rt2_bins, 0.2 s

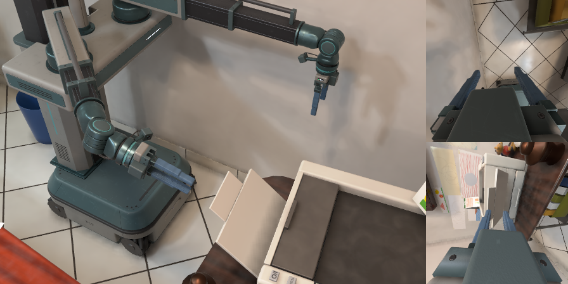R 667 -461 984, 95 10 -30, -29 -3 -96, 27. L 794 170 817, 0 0 -100, 0 -100 0, 80. Camera 1057 -1055 1825, -34 63 -70, 88 48 0

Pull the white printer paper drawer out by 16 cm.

0 128 128 112 128 128 128 169 128 128 112 128 128 128 0
